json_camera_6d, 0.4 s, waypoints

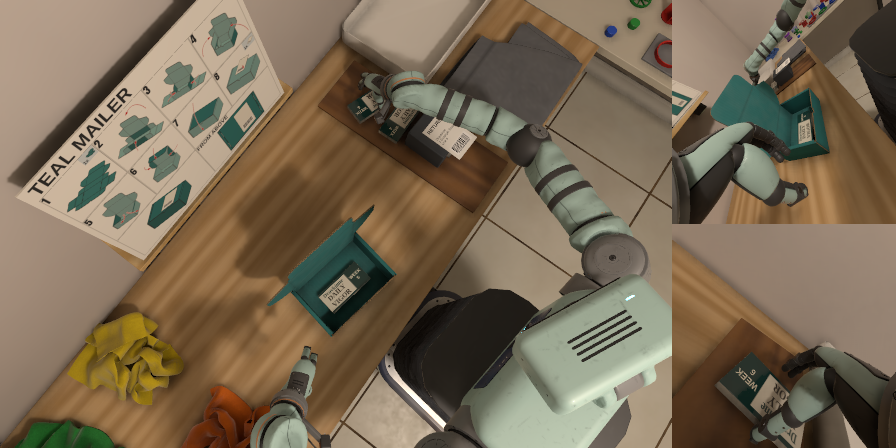R 94 -331 1257, -1 22 98, -58 -79 17, 73, tips 13 -4 105, 18 82 106, 3 82 105. L -59 299 963, -2 23 97, -23 95 -22, 39, tips 13 -13 105, 17 -65 106, 4 -65 105. Base. Camera 1197, 0 -22 -98
{"right": {"position": [0.094, -0.331, 1.257], "rotation": [-0.812, 0.569, -0.131, -0.584, -0.793, 0.173], "gripper": 0.073, "thumb": [0.013, -0.004, 0.105], "index": [0.018, 0.082, 0.106], "middle": [0.003, 0.082, 0.105]}, "left": {"position": [-0.059, 0.299, 0.963], "rotation": [0.972, 0.230, -0.038, -0.233, 0.947, -0.223], "gripper": 0.039, "thumb": [0.013, -0.013, 0.105], "index": [0.017, -0.065, 0.106], "middle": [0.004, -0.065, 0.105]}, "base": [0.000, 0.000, 0.000]}

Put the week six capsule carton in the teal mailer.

{"right": {"position": [0.098, -0.331, 1.274], "rotation": [-0.811, 0.571, -0.124, -0.584, -0.792, 0.175], "gripper": 0.054, "thumb": [0.013, 0.004, 0.105], "index": [0.018, 0.071, 0.106], "middle": [0.004, 0.072, 0.105]}, "left": {"position": [-0.059, 0.299, 0.963], "rotation": [0.972, 0.231, -0.036, -0.233, 0.946, -0.226], "gripper": 0.039, "thumb": [0.013, -0.013, 0.105], "index": [0.017, -0.065, 0.106], "middle": [0.004, -0.065, 0.106]}, "base": [0.000, 0.000, 0.000]}
